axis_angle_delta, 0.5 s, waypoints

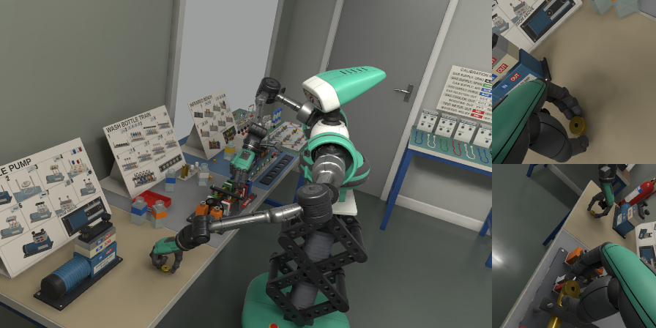R 343 134 140, 1 0 -100, 27 96 0, 18, tips 15 30 124, 24 62 125, 6 64 125, -10 43 56, -22 41 51. L 502 545 19, 1 0 -100, -96 27 -1, 31, tips 15 -24 125, 24 -69 126, 7 -69 126, -10 -40 66, -21 -39 59. Base. Camera 255 1543 882, 5 -91 -42, -98 -14 17

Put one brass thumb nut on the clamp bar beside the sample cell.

right position: 0.0 0.0 0.0; gripper: 0.2; thumb: 0.1 1.6 -0.5; index: -0.2 -0.9 -0.3; middle: 0.0 -0.9 -0.3; ring: 0.0 0.0 0.0; little: 0.0 0.0 0.0
left position: 0.0 0.1 -0.5; thumb: 0.0 0.0 0.0; index: 0.0 0.0 0.0; middle: 0.0 0.0 0.0; little: 0.0 0.0 0.0
base: 0.0 0.0 0.0
